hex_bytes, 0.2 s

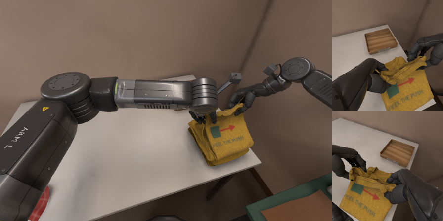R 276 410 381, -32 84 -43, -41 29 86, 7, tips 16 43 122, 21 67 124, 4 63 125, -12 71 121, -28 64 109. L 176 411 342, 52 84 -12, 26 -29 -92, 9, tips 15 -42 122, 21 -63 125, 4 -71 124, -12 -63 122, -27 -66 109. Base. Head 0 42. Camera 1348, 0 72 69, 100 0 0

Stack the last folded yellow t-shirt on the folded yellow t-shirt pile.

7D688E83C8A3813850F368008008008008008008008008008008008008008008007D476F83476480F7B2F13800800800800800800800800800800800800800800800800800800800800
